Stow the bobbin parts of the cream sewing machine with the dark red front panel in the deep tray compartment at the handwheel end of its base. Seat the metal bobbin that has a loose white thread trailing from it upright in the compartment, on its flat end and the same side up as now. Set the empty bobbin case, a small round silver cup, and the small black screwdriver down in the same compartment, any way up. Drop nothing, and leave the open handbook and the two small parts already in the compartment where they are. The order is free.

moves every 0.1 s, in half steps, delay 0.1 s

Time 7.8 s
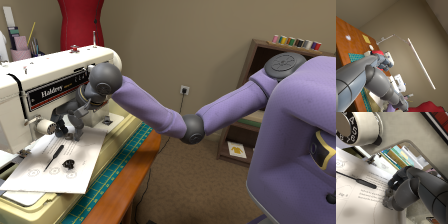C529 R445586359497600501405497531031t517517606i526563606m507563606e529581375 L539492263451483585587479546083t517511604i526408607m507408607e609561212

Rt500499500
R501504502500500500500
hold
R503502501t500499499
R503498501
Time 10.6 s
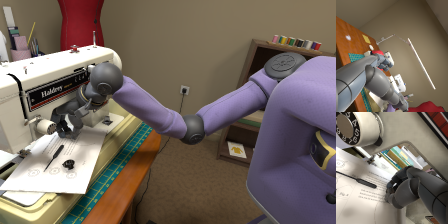C529 R446585359495600502405495531010t517528605i526554606m507554606e530582375 L539492263451483585587479546083t517511604i526408607m507408607e609561212

R506494499501498506500
R507492500503500508500
R512490500504500510500
R516488499505500511500
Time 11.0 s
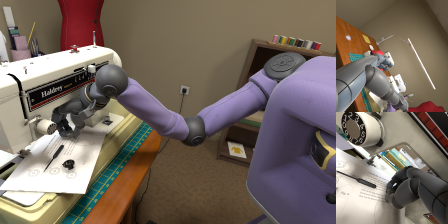C529 R447584359490599503405489531010t517528605i526554606m507554606e531584376 L539492263451483585587479546083t517511604i526408607m507408607e609561212

R523490500506500513500
R533488500505502516500
R548486505506502520500
R562484513509502525500
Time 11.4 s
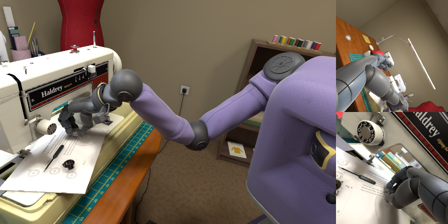C529 R452582359480598507407479531010t517528605i526554606m507554606e535589377 L539492263451483585587479546083t517511604i526408607m507408607e609561212

R579482528510504527500
R591482547510506527500
R586486566509506522500e562542565
R574490581507506515500e556532571
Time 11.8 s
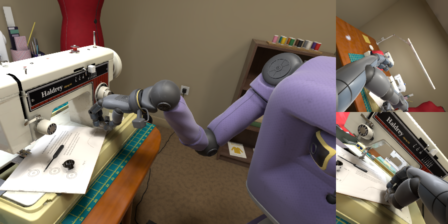C529 R469579367461591514414459531010t517528605i526554606m507554606e547600385 L539492263451483585587479545083t517511604i526408607m507408607e609561212

R559498593503508508500e550520565
R544502600500508500500e546512561
R529506602500508496500e535504556
R520508596497508492500
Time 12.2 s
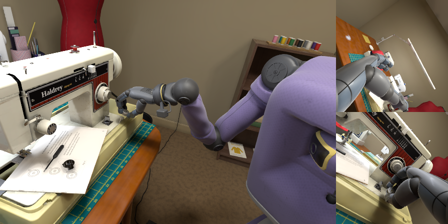C529 R480579390459589518418455535010t517528605i526554606m507554606e561605403 L539492263451483585587479546083t517511604i526408607m507408607e609561212

R512508575496506493500
R507504552497504495500
R505502527
hold
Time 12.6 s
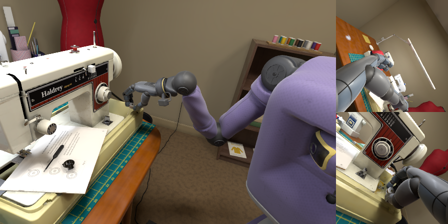C529 R482581402463591517417459539010t517528605i526554606m507554606e564605408 L539492263451483585587479546083t517511604i526408607m507408607e609561212

hold
hold
R486506504497500495500
R471514511492500491500
R462522515488500489500
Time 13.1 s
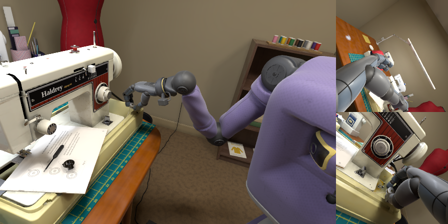C529 R479582402465592516416462539010t517528605i526554606m507554606e562604408 L539492263451483585587479546083t517511604i526408607m507408607e609561212

R460526516486498490500
R460528516485498488500
R466530514487498487500
R471536514487498487500
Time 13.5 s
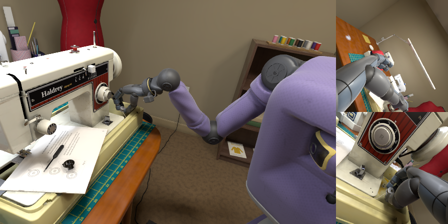C529 R471589405474596506413474542010t517528605i526554606m507554606e557602407 L539492263451483585587479546083t517511604i526408607m507408607e609561212

R475542513485498488500
R481544507486496490500
R487546501488492489500
R487538499494490487500
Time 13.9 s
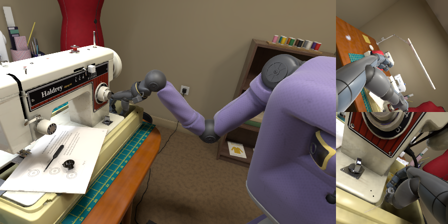C529 R466599407483599496410487541010t517528605i526554606m507554606e555602406 L539492263451483585587479546083t517511604i526408607m507408607e609561212

R484528501499490487500
R479518504505494490500
R478512509510498494500
R480508510510500496500
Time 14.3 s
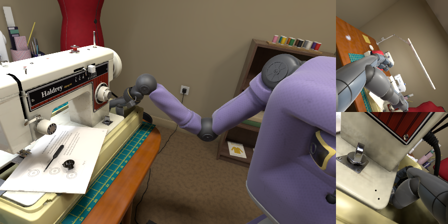C529 R461605407493600496407495536010t517528605i526554606m507554606e551599407 L539492263451483585586479546083t517511604i526408607m507408607e609561212

R488504507508500497500
R496504505
hold
Rt499505499i500498499
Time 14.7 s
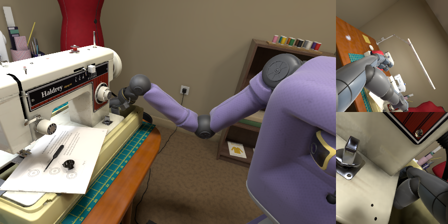C529 R459606409494600500407495536011t518526605i526553606m507553606e550598407 L540492263451483585587479546083t517511604i526408607m507408607e609561212

hold
R501504502
hold
hold
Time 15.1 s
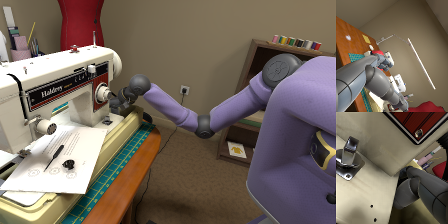C529 R459606409494600500407495536011t517526605i526553606m507553606e549598407 L539492263451483585587479546083t517511604i526408607m507408607e609561212

hold
hold
hold
hold
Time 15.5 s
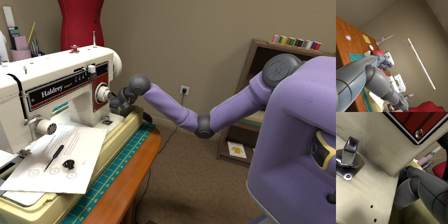C529 R459606409494600500407495536011t517526605i526553606m507553606e549598407 L539492263451483585587479546083t517511604i526408607m507408607e609561212

hold
hold
hold
hold
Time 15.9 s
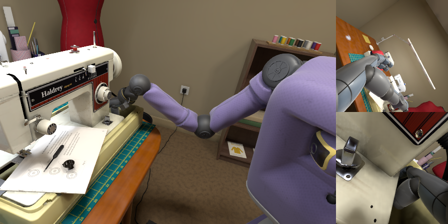C529 R459606409494600500407495536011t517526605i526553606m507553606e549598407 L539492263451483585587479546083t517511604i526408607m507408607e609561212

hold
hold
hold
hold
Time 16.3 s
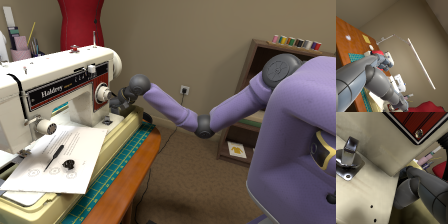C529 R459606409494600500407495536011t517526605i526553606m507553606e549598407 L539492263451483585587479546083t517511604i526408607m507408607e609561212

hold
R501502502
R501500502t499504499i500499500m500501500
Rt500501500m500501500
Rt500498500i500501500
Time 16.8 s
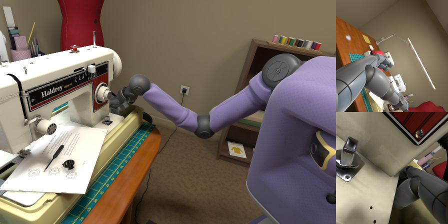C529 R459606409495600500407495536011t517526605i526553606m507553606e549598407 L539492263451483585587479546083t517511604i526408607m507408607e609561212

Rt500496500i500503500m500503500
Rt500496500i500504500m500504500
Ri500503500m500503500
hold
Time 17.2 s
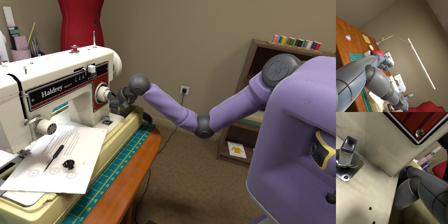C529 R459606409494600500407495536017t518525605i526557606m507557606e549598407 L539492263451483585587479546083t517511604i526408607m507408607e608561212

Rt500496501
hold
R503498501502500499500t499495501
R502496499504500500500t499495501
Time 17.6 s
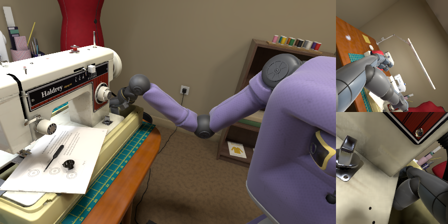C529 R459606409494600500407495536017t518524605i526557606m507557606e549598407 L539492263451483585587479546083t517511604i526408607m507408607e608561212

R503494498t499495501
R505494497504500502500
R506492494506500506500t500499500i500501500m500501500
R507490493504502507500t500501500
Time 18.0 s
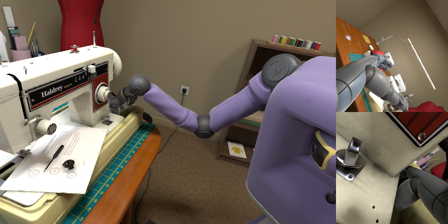C529 R459605409494600504407493536022t517520606i526557606m507557606e549598407 L539492263451483585587479546083t517511604i526408607m507408607e609561212

R513488494501502509500i500502501m500502501
R519484493497502511500
R527476495492500510500i500501500m500501500
R533464496489498509500
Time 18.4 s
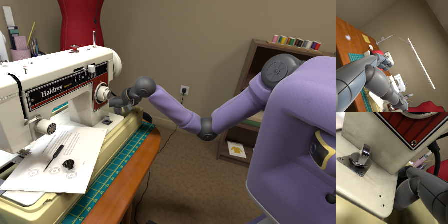C529 R462603407487599504408486537023t517521606i526559607m507559607e553600407 L539492263451483585587479546083t517511604i526408607m507408607e609561212

R530450495495498510500
R526442496504502514500
R531446493511504517500e513504509
R540452489513506518500
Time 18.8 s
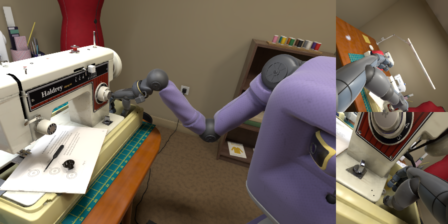C529 R468591406476597504410476537023t517521606i526559606m507559606e557602408 L539492263451483585587479546083t517511604i526408607m507408607e608561212

R551454484513508518500
R558456475515508517500t500494500i500506500m500506500
R550462452514508515500t500493500i500508500m500508500
R535468428511508514500
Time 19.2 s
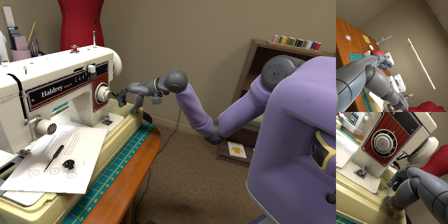C529 R478583402466593514416463539028t517518606i526562606m507562606e561604408 L539492263451483585587479546083t517511604i526408607m507408607e608561212

R516476409507508512500
R503482399503506508500
R493484395500506507500
R491484395499506506500e463488426
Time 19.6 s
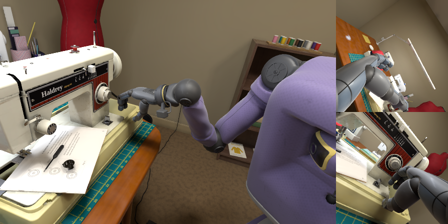C529 R481579382459589520421455541038t517514606i526567606m507567606e559605398 L539492263451483585587479546083t517511604i526408607m507408607e608561212

R486486395498506504500e463484426
R482490396494506501500
R476494397490506499500
R469494401486504497500
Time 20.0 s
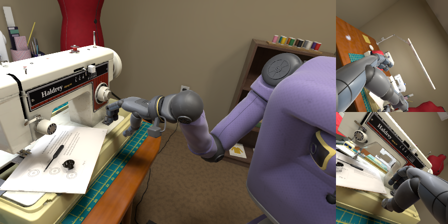C529 R477577356458589518425455548038t517514606i526567606m507567606e550601376 L539492263451483585586479546083t517511604i526408607m507408607e608561212

R460498407481504493500
R454502416476502492500
R452508435472500489500
R456512457472500489500e472468475
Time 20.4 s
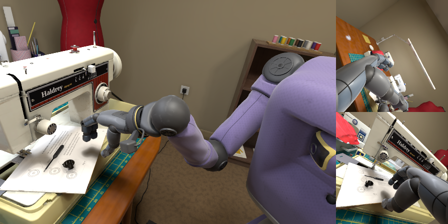C529 R468577339464593506423466555038t517514606i526567606m507567606e547595363 L539492263451483585586479546083t517511604i526408607m507408607e609561212

R467512478478500491500e473476498
R477508493484498493500e481486507
R490502499e490494504
R498500501e497498502
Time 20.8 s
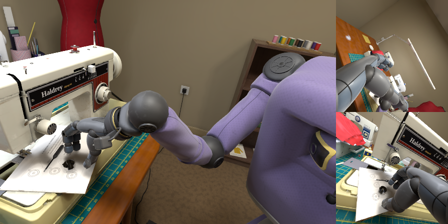C529 R462580334470595492421480558038t517514606i526567606m507567606e541590360 L539492263451483585587479546083t517511604i526408607m507408607e609561212

hold
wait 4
R500498504
hold
hold
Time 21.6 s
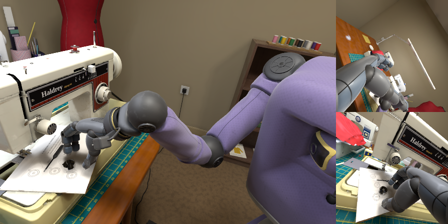C529 R462580334470595492421480558038t517514606i526567606m507567606e542590361 L539492263451483585587479546083t517511604i526408607m507408607e609561212

hold
R497500502496500498500
R491504501491498494500
R488506500490498492500
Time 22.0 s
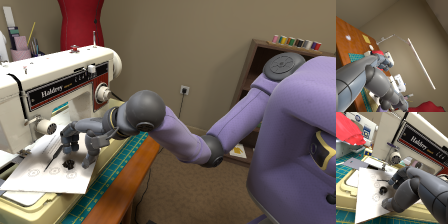C529 R460581334472596490420483558038t517514606i526567606m507567606e541589360 L539492263451483585587479546083t517511604i526408607m507408607e609561212

R488508500490498492500
R488510500490496495500
R490510499491496494500
R492512495493496493500
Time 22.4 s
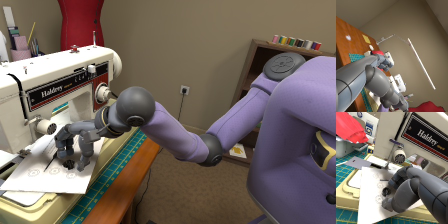C529 R458584334478596483418492557038t517514606i526567606m507567606e540588360 L539492263451483585587479546083t517511604i526408607m507408607e609561212

R494510494493496493500
R498506497495498496500
hold
R503498501
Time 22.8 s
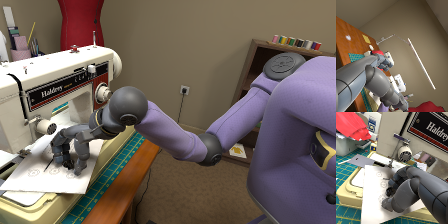C529 R457586332482596479417496556038t517514606i526567606m507567606e540587359 L539492263451483585587479546083t517511604i526408607m507408607e609561212

Rt500507500i500494500m500494500
Rt500512500i500488500m500488500
Ri500489500m500489500
Rt500504499i500498500m500499500
Rt500507498i500497498m500500499
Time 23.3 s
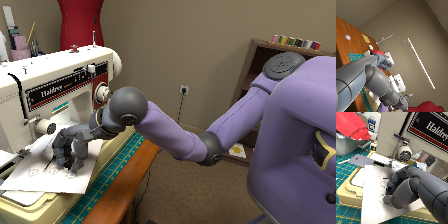C529 R457586332481596479417496556019t517523606i526558607m507558607e540587359 L539492263451483585587479546083t517511604i526408607m507408607e609561212

Rt500508498i500496498m500499499
hold
Ri500495499m500498500
Rm500497500
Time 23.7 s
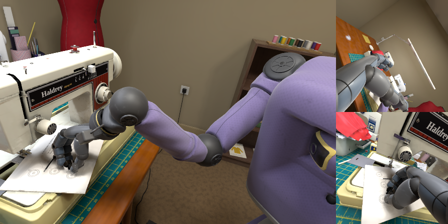C529 R457586332482596479417496556017t517526605i526558606m507558606e540587359 L539492263451483585587479546083t517511604i526408607m507408607e609561212

Ri500494499
Rt501507498
hold
R504492500501502502500
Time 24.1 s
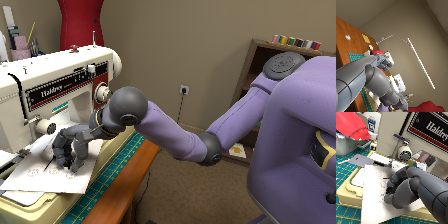C529 R457586332481596479417496556017t517525605i526558606m507558606e540587359 L539492263451483585587479546083t517511604i526408607m507408607e609561212

R509488499504502502500
R515484498506502506500
R518480498510502508500
R523478502513504509500
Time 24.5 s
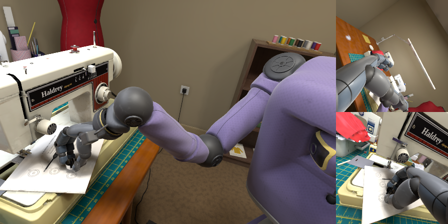C529 R459583332477596484419491557017t517526605i526558606m507558607e541588359 L539492263451483585587479546083t517511604i526408607m507408607e609561212

R529476508518504510500
R538476516524506511500
R543474527527506514500
R549480547528504515500
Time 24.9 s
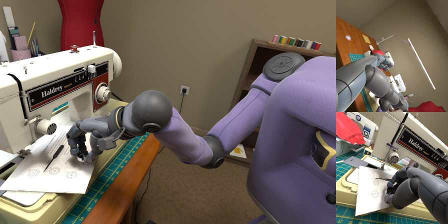C529 R466578336469595500422474557017t517526605i526558606m507558606e543591361 L539492263451483585587479546083t517511604i526408607m507408607e609561212

R553484569528504515500
R549492585526502512500e516534575
R542496594522500509500e518530585
R535500601518500505500e525528581
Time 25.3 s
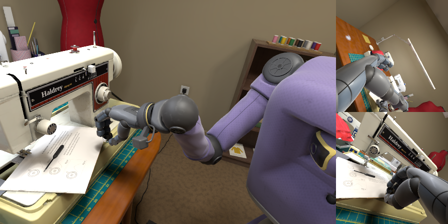C529 R475576351460590517426457552017t517526605i526558606m507558606e546597372 L539492263451483585587479545083t517511604i526408607m507408607e609561212

R532502603512500504500e541532562
R525506604509500504500e551534544
R521506605508502502500e552528541
R517508605
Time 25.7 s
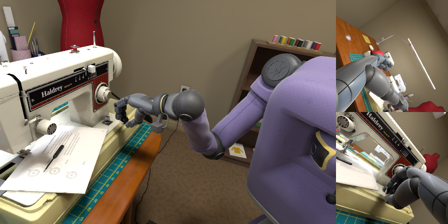C529 R481578376457587526428450548017t517526605i526558606m507558606e557605389 L539492263451483585587479546083t517511604i526408607m507408607e608561212

R512510606503500501500
R510512602502500499500
R507508595502500499500
R505506575
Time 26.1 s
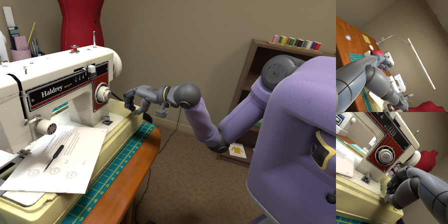C529 R483580398457586527428450547017t517526605i526558606m507558606e565607403 L539492263451483585587479546083t517511604i526408607m507408607e609561212

R503504550
R503500524
R503498508
hold
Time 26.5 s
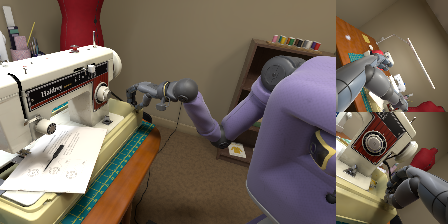C529 R483581405457586527428449547017t517526605i526558606m507558606e568607407 L539492263451483585587479546083t517511604i526408607m507408607e609561212

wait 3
R502498499t500506499i500494498m500497499
R502498496
hold
hold
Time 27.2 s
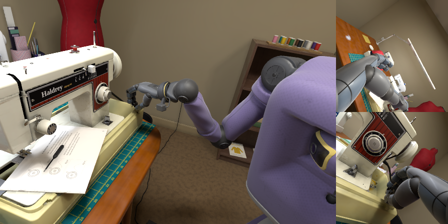C529 R483581404457586527428449547017t517525605i526557606m507557606e568607406 L539492263451483585587479546083t517511604i526408607m507408607e609561212

hold
R488504503498502497500
R474510507496504493500
R463516509496506493500
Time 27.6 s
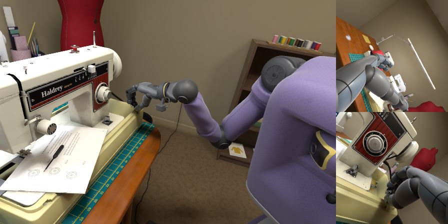C529 R482581404458587527427450548017t517525605i526557606m507557606e567607406 L539492263451483585587479546083t517511604i526408607m507408607e609561212

R459520509495508492500
R459526509495508492500e469490491
R463530512494508494500e475490494
R468534513494508494500
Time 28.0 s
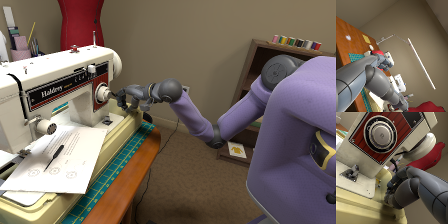C529 R472588406466591526427458554017t517525605i526557606m507557606e559604404 L539492263451483585586479546083t517511604i526408607m507408607e608561212

R475536516494508494500
R478540518495506496500
R481540522493506497500
R479540523493506497500
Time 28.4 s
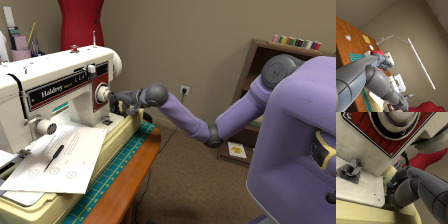C529 R467595409471593524429462559017t517525605i526557606m507557606e558604402 L539492263451483585587479546083t517511604i526408607m507408607e609561212

R479536523496506498500
R481528519496506498500
R487518513496504498500
R494508506
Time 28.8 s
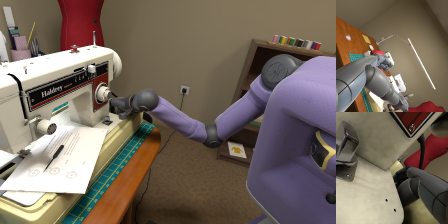C529 R461604414474594521431467564017t517525605i526557606m507557606e556603402 L539492263451483585586479546083t517511604i526408607m507408607e609561212

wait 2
R501502502
Rt501505499i500496499
Rt500502500i500499500m500499500
Rt500499500i500501500m500501500
Rt500497500i500503500m500503500
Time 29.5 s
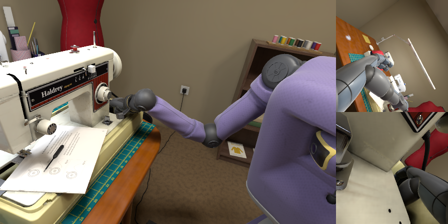C529 R461604414475595521431467564017t517525606i526557606m507557606e556603402 L539492263451483585587479546083t517511604i526408607m507408607e609561212

Rt500497500i500503500m500503500
Rt500497500
Rt500497500
Rt500496501
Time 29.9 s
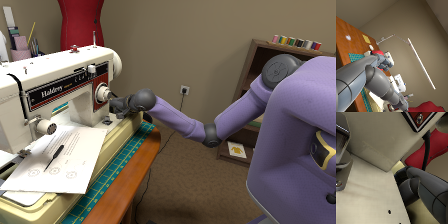C529 R461604415475595521431467565022t517524605i526561607m507561607e556603402 L539492263451483585587479546083t517511604i526408607m507408607e609561212

Rt500496501i500499500
R505494497503500501500m500499500
R509486492t500495501
R519474486504496502500
